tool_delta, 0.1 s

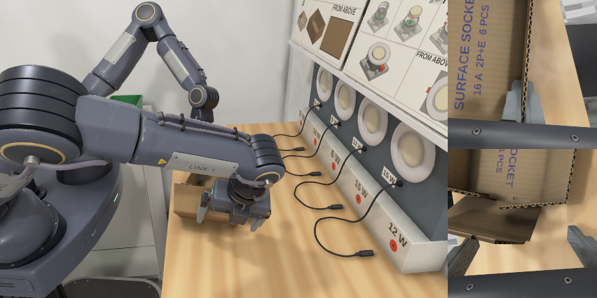R 3 465 508, -24 90 35, 97 25 3, 109. L -78 497 729, -8 90 -42, -98 1 21, 2. Base. Camera 517, -1 49 87, 100 1 0

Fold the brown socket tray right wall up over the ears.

R519500498504495492500 L498501505499502500498 B500500500
